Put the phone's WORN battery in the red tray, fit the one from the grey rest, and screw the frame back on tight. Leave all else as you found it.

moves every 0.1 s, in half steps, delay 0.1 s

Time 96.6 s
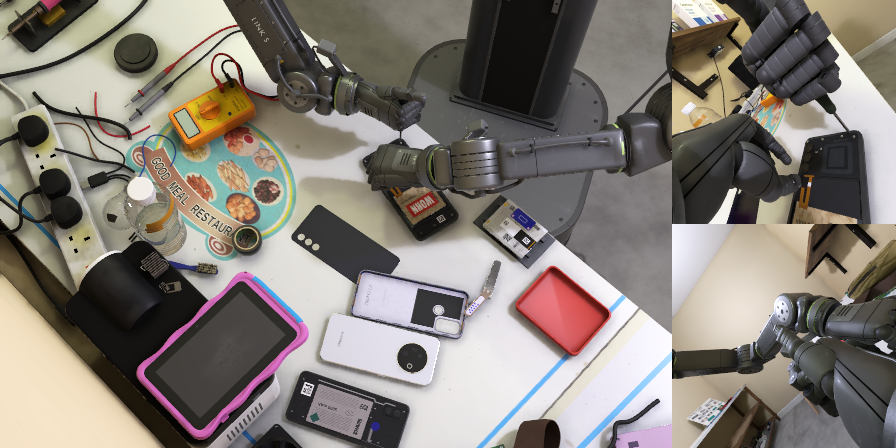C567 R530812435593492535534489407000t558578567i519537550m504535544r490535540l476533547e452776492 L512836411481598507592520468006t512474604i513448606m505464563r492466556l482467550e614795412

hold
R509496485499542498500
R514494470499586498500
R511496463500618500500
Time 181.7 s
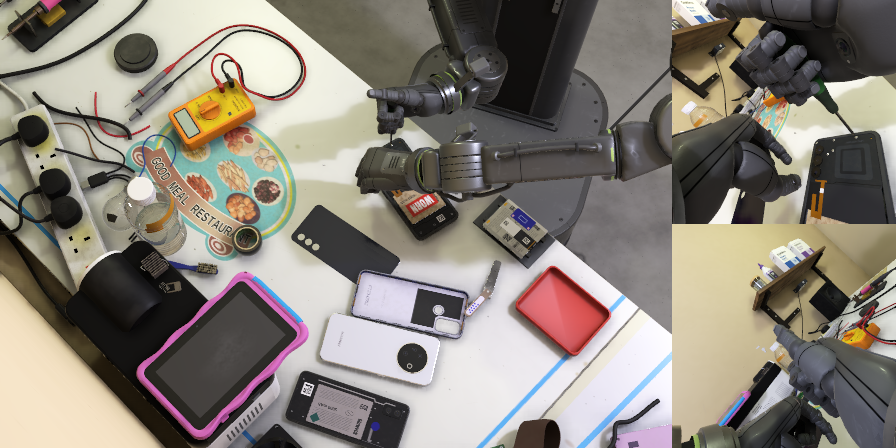C567 R511813415464491407408490537000t558578567i519536550m504535543r490535539l477533546e530817518 L508836410480598507592521468006t512474604i513448606m505463562r492466555l482467550e609782403

R503496501
hold
R503500501
R501502502
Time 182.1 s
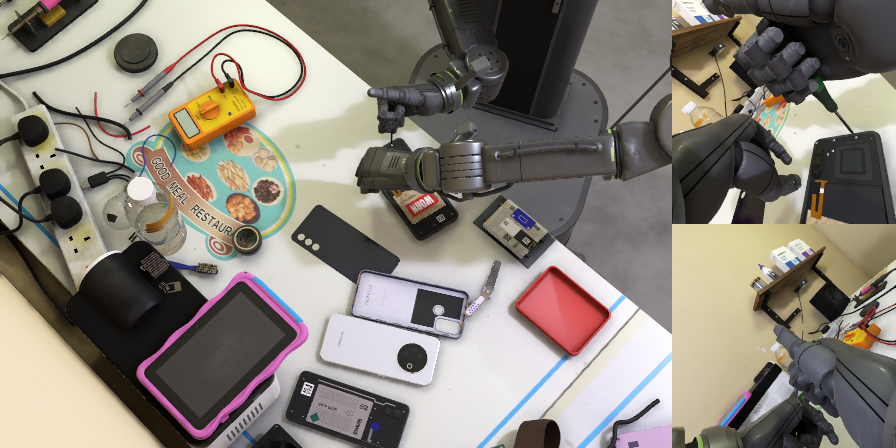C567 R511812415464491407408490537000t558578567i519536550m504535543r490535539l477533546e530817517 L508836410480598507592521468006t512474604i513448606m505463562r492466555l482467550e609782403

R501504502
R501506502
R501506502
hold
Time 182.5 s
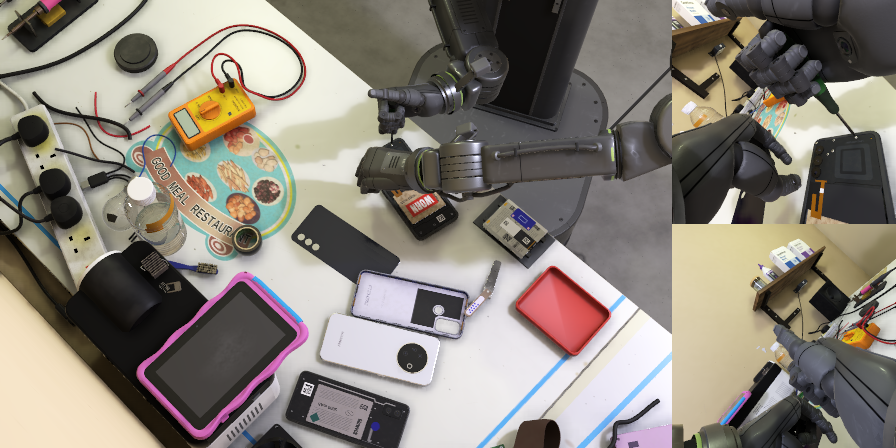C567 R511813415464491407408490537000t558578567i519536550m504535543r490535539l477533546e530817517 L508836410480598507592521468006t512474604i513448606m505463562r492466555l482467550e609782403

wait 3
R500502500
hold
hold
R499500503
hold
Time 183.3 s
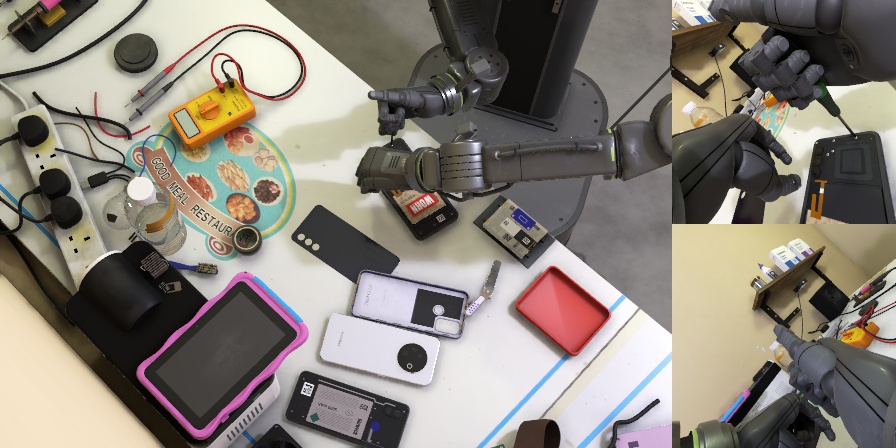C567 R511813415464492407408489537000t558578567i519536550m504535543r490535539l477533546e530817517 L508836410480598507592521468006t512474604i513448606m505463562r492466555l482467550e609782403

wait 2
R502502504
R502504504498498501500
R506504504498490501500
R508504503498480501500l499500498
R510504502498470501500
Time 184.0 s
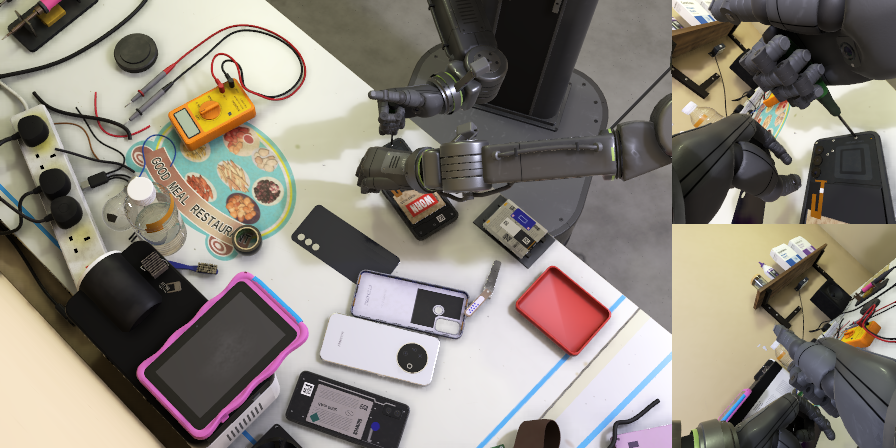C567 R512813415468491406406489532000t558578567i519536550m504535543r490535540l476533546e528817519 L508836410480598507592521468006t512474604i513448606m505463562r492466555l482467550e609782403

R512502502498462501500
R516504502498456501500l500501498e420494531
R518504506498452501500e411490531
R516504506500452500500e408486530
